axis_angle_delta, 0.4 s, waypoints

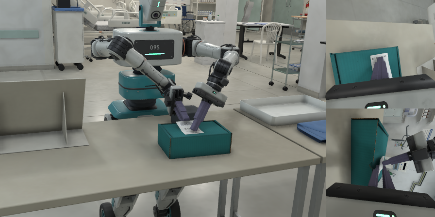R 563 -14 103, 95 -8 -30, 30 -3 95, 14. L 646 -13 101, 18 -51 -84, -7 -86 50, 0. Base. Camera 1914 -647 607, -89 35 -29, 36 93 3

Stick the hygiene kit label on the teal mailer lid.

right position: -2.9 -0.5 0.5; rotation: -0.06 0.98 0.19 0.2; gripper: 4.9
left position: 0.0 0.0 -0.4; rotation: 0.50 0.82 -0.29 0.5
base: -0.1 0.0 0.0
